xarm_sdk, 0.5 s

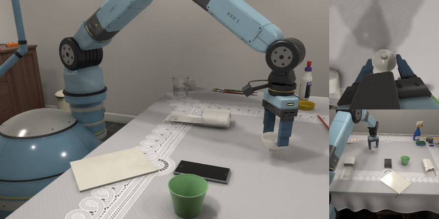R 556 -706 70, 0 0 -100, -27 -96 0, 67. Camera -20 -1235 405, 39 86 -33, 91 -42 -1
arm.set_servo_cartesian([555.5, -705.7, 70.1, 179.9, -0.1, -15.9])
arm.set_gripper_position(605)

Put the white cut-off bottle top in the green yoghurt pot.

arm.set_servo_cartesian([459.9, -731.9, 112.3, 179.8, 0.1, -18.8])
arm.set_gripper_position(579)
